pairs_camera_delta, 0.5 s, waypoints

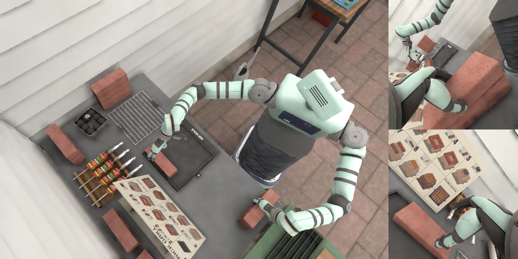R -167 112 1202, -6 42 91, -72 61 -33, 73, tips 13 -3 104, 20 81 105, 5 82 105. L 302 354 1145, -5 42 91, 69 67 -27, 51, tips 13 -8 105, 19 -72 105, 5 -72 105. Base. Camera 1295, 6 -42 -91

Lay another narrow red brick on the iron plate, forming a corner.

R: position x=+0 y=-1 z=-1 grip=+1 thumb thumb_x=+0 thumb_y=-1 thumb_z=+0 index index_x=+0 index_y=+0 index_z=+0 middle middle_x=+0 middle_y=+0 middle_z=+0 | L: position x=+5 y=-41 z=-90 rotation rx=+0.0 ry=-0.2 rz=+0.0 grip=-15 thumb thumb_x=+3 thumb_y=-38 thumb_z=-11 index index_x=-1 index_y=+19 index_z=-2 middle middle_x=+0 middle_y=+22 middle_z=-6 | base forward=+0 left=+0 turn_left=+0.0
